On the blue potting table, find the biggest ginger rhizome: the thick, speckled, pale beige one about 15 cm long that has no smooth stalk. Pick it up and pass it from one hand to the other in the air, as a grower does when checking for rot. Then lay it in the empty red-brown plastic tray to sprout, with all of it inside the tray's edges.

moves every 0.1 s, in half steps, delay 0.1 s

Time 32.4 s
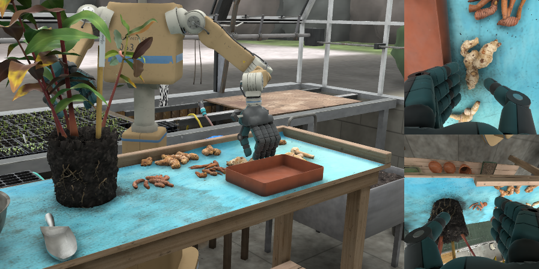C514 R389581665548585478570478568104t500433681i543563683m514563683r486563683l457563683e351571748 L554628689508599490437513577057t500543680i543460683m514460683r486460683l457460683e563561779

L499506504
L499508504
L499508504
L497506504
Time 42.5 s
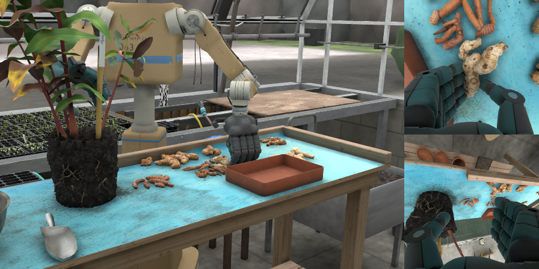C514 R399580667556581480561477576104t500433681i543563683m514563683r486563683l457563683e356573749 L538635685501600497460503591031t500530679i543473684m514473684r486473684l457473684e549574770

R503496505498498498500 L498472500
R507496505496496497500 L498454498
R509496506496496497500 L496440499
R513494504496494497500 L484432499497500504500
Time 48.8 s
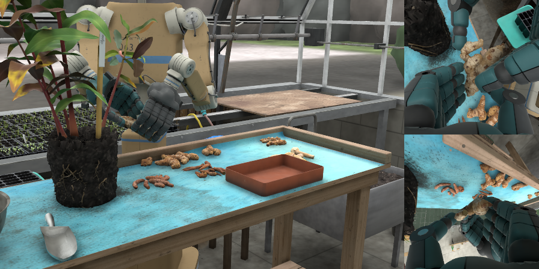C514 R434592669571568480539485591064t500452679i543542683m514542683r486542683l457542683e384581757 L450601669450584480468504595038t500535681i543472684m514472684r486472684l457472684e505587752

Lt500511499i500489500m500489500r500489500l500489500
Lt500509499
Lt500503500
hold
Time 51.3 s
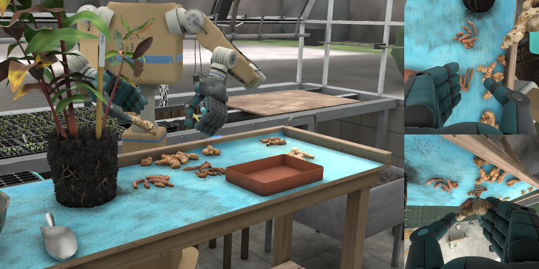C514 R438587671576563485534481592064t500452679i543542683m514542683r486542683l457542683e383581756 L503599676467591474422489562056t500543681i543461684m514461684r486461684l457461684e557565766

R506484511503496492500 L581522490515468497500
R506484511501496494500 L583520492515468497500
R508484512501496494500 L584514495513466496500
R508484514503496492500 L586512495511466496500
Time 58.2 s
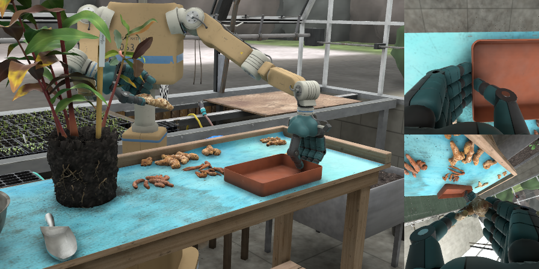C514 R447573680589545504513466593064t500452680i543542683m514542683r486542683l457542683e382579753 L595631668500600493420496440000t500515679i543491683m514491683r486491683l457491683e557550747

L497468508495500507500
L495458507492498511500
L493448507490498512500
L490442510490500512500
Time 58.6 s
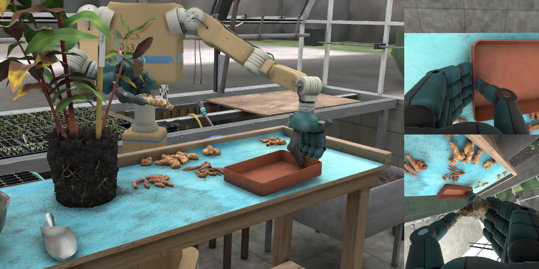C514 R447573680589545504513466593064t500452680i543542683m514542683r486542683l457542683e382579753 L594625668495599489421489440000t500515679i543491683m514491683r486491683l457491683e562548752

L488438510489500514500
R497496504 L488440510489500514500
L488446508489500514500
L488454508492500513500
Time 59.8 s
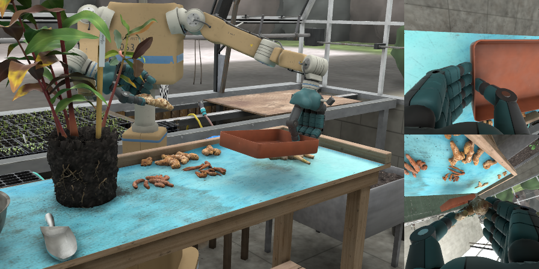C514 R447573680589545504513466593064t500452680i543542683m514542683r486542683l457542683e382579753 L591608670480596479424472442000t500515679i543491683m514491683r486491683l457491683e571539762

hold
Rt500520497i500489497
L499496504
hold
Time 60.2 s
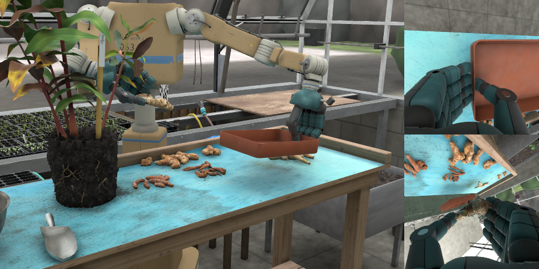C514 R447573680589545504513466593064t500452680i543542683m514542683r486542683l457542683e382579753 L591608670480596479424472442000t500515679i543491683m514491683r486491683l457491683e571539762

L497494504
L495492505
L489492506498502502500
R497496504500500500500 L482492509
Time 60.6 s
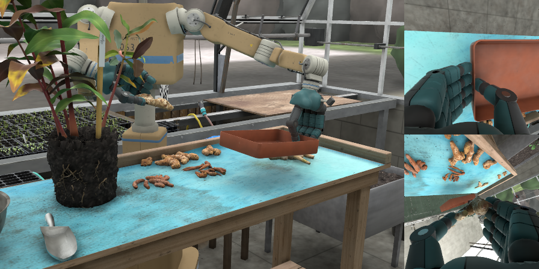C514 R447573680589545504513466593064t500452680i543542683m514542683r486542683l457542683e382579753 L590608670480596479423471442000t500515679i543491683m514491683r486491683l457491683e571539762

R500496502 L468492511498502500500
L453492512498504500500
R500494502500498502500 L436492517500506500500
R500496500 L425492523500506500500
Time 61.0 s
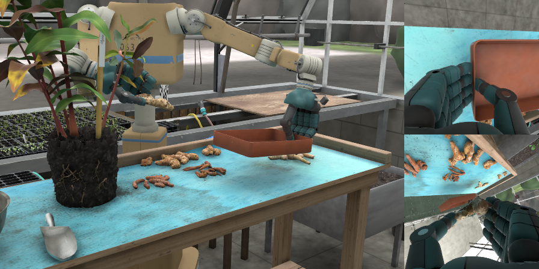C514 R447573680589545504513466593064t500452680i543542683m514542683r486542683l457542683e382578753 L583608671480596479422472444000t500515679i543491683m514491683r486491683l457491683e573539768

R500496498498498500500 L416494526500508502500
R502496500498498500500 L414494527500508502500
R502494500 L412494529500508502500
R502494500500500502500 L412494529502508502500
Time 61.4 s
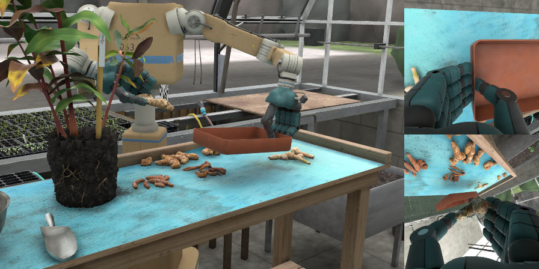C514 R448573680589546505512467594064t500452680i543542683m514542683r486542683l457542683e382577752 L565608677481596480419473448000t500515679i543491683m514491683r486491683l457491683e575539775

R500496500498498502500 L412496527502508502500
R500496500 L412496525502508502500
R500496498 L412494527502508502500
R500496500500498502500 L412494527499508504500
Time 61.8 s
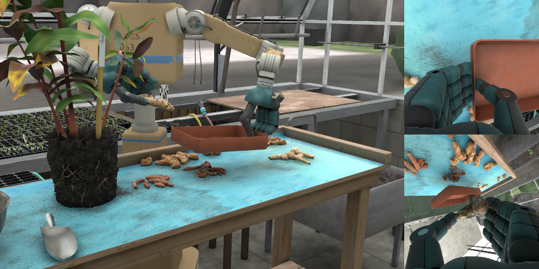C514 R448573679588547506511468594064t500452680i543542683m514542683r486542683l457542683e383576750 L546608682480596483416474453000t500515679i543491683m514491683r486491683l457491683e573543777

R500496500 L412494527500508502500
R502496500 L412492527500510502500
R502496500498498500500 L412488525500510502500
R500494500498498502500 L414486526502508502500
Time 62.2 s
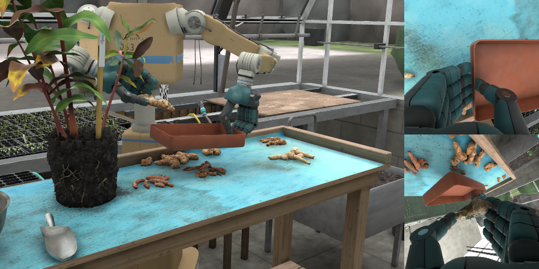C514 R449573678588548507510468594064t500452680i543542683m514542683r486542683l457542683e383575749 L527607688479596484413474458000t500515679i543491683m514491683r486491683l457491683e569552777

R500494500 L412484525502508502500
R500496500500498500500 L414484526500508500500
R502496500500498500500 L417484524500508500500
R500496500498498502500 L421482523500508502500
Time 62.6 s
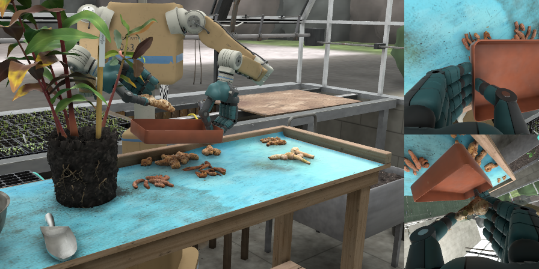C514 R450573677587548508509469595064t500452680i543542683m514542683r486542683l457542683e383574748 L509604693479597485411475463000t500515679i543491683m514491683r486491683l457491683e558566773

L431482520
R500494502 L446484517500504500500
L461488513
R499496504500498500500 L474492510502502502500
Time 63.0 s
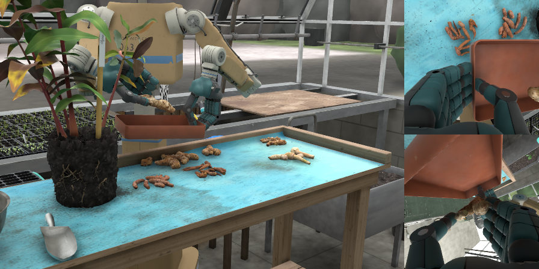C514 R450573677587549508508470595064t500452680i543542683m514542683r486542683l457542683e384573747 L496602696479597485409475466000t500515679i543491683m514491683r486491683l457491683e547576770

R499498504 L487494506
hold
hold
hold
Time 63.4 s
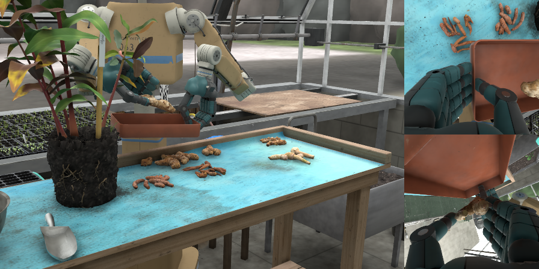C514 R450573677586550509507470595064t500452680i543542683m514542683r486542683l457542683e384573747 L494601697478597486409475467000t500515679i543491683m514491683r486491683l457491683e545577769

hold
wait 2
L498498502
hold
hold
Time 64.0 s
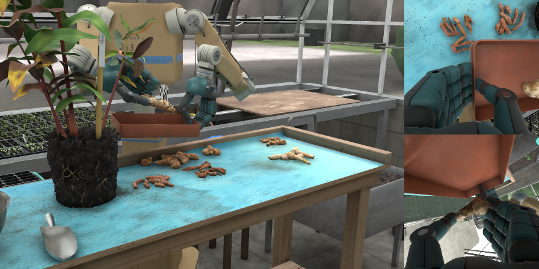C514 R450573677586550509508470595064t500452680i543542683m514542683r486542683l457542683e384573747 L494602697478597486409475467000t500515679i543491683m514491683r486491683l457491683e545577769

hold
R497504506502500500500
R499516506504500501500
R499534508506498501500
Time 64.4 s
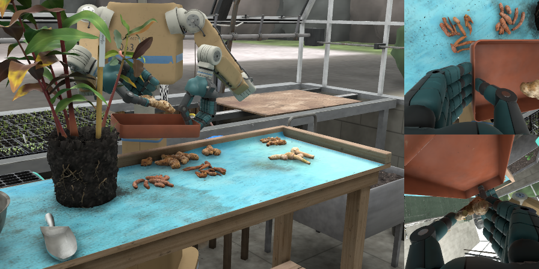C514 R450575677586550510508469595064t500452680i543542683m514542683r486542683l457542683e384574748 L494602697478597486409475467000t500515679i543491683m514491683r486491683l457491683e545577769

R497546508508496503500
R497552506506498503500
R497550504
R497542506
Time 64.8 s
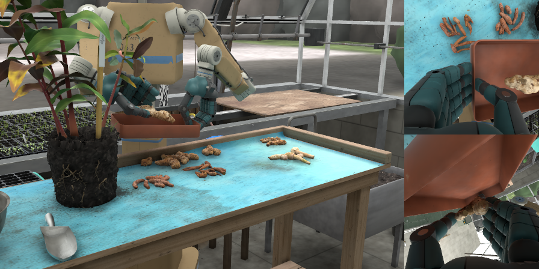C514 R450585678585551513506465593064t500452680i543542683m514542683r486542683l457542683e384574748 L494602697478597486409475467000t500515679i543491683m514491683r486491683l457491683e545577769

R497534506500500500500
R497524504
R498516502
R498510502
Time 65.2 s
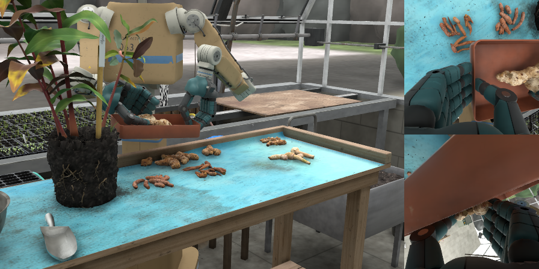C514 R450593678585550513506465593064t500452680i543542683m514542683r486542683l457542683e384576751 L494602697478597486409475467000t500516679i543491683m514491683r486491683l457491683e545577769

R497506504
hold
hold
hold
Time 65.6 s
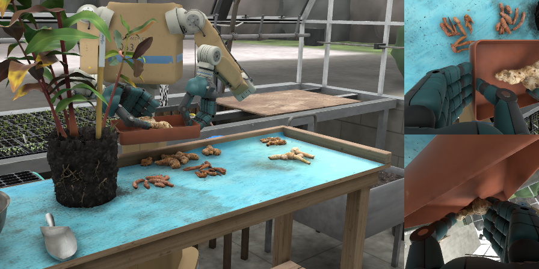C514 R450594678585551513506465593064t500452680i543542683m514542683r486542683l457542683e384576751 L494602697478597487409475467000t500516679i543491683m514491683r486491683l457491683e545577769

hold
Rt500515499i500491498m500492498r500493499l500493499
Rt500505500i500497500m500497500r500498500l500498500
Rt500499500i500501500m500501500r500501500l500501500
Ri500502500m500502500r500502500l500502500
Rt500499500i500502500m500502500r500502500l500502500
Rt500498500i500503500m500503500r500503500l500503500
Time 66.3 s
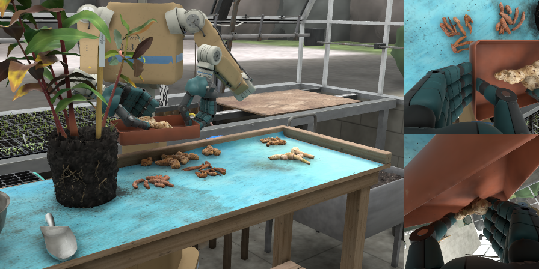C514 R450594678585551513506465593068t500450680i543543684m514543684r486543684l457543684e384576751 L494602697478597487409475467000t500516679i543491683m514491683r486491683l457491683e545577769

Rt500495500i500507500m500507500r500507500l500507500
R499498504t500489500i500512500m500512500r500512500l500512500
Ri500512500m500511500r500511500l500511500 Lt500478490i500506498m500506498r500506498l500506498
Rt500493500i500508500m500508500r500508500l500508500
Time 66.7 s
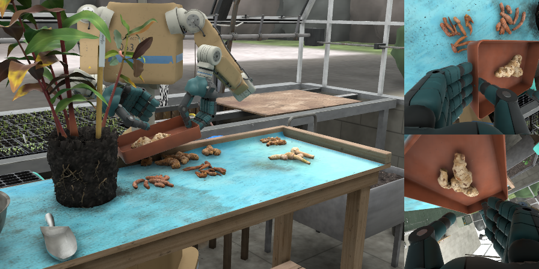C514 R450594678585551513506465593077t500447680i543549684m514549684r486549684l457549684e385576751 L494602697479597487409475466001t500519681i543491683m514491683r486491683l457491683e545577769

hold
hold
hold
hold
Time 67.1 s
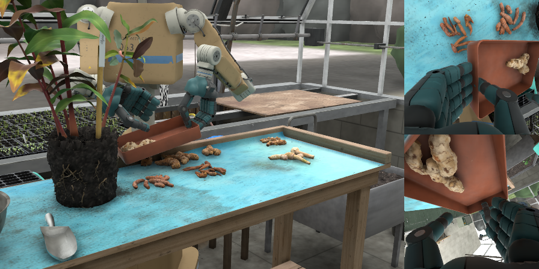C514 R450595678585551513506465593091t500440680i543557684m514557684r486557684l457557684e385576751 L494602697479597487409476466001t500519681i543491683m514491683r486491683l457491683e544577769

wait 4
L497496504497500506500
L500498502497500508500
L500498502494502511500
L500496502494502513500
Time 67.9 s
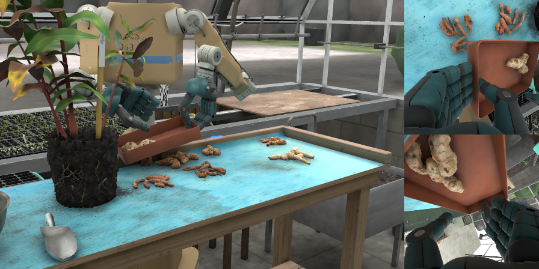C514 R450595678585551513506465593091t500440680i543557684m514557684r486557684l457557684e385576751 L494602697477596486409474467001t500519681i543491683m514491683r486491683l457491683e546576770

R497492504 L499494504494500513500
R498482502 L497494504496500513500t500477489r500505498l500505498
R498470502 L497494504496500513500
R498456502 L497494504496498511500
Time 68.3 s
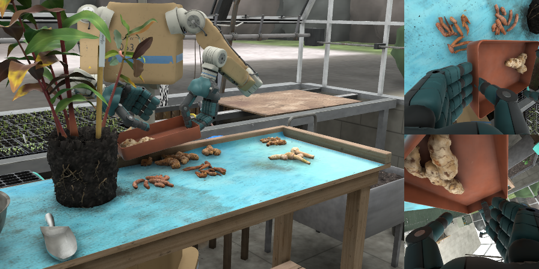C514 R450592678585551513506465593091t500440680i543557684m514557684r486557684l457557684e384576750 L494602697469594484412466468002t500519681i543491683m514491683r486491683l457491683e554571775

R498446502 L497494504496498510500
R497442504
R497446506
R499458506
